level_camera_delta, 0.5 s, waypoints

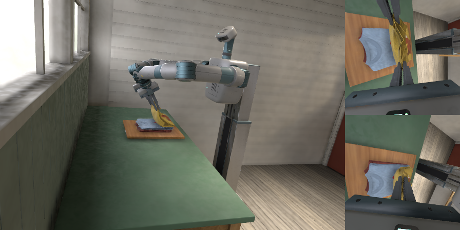R -100 400 1646, 53 85 6, 81 -52 26, 7. L -52 397 1505, 46 85 26, 81 -52 26, 6. Base. Camera 590, 3 28 96, 99 -12 0

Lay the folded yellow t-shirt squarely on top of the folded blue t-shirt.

R470544489504499491501 L472545489503500491498 B500500500
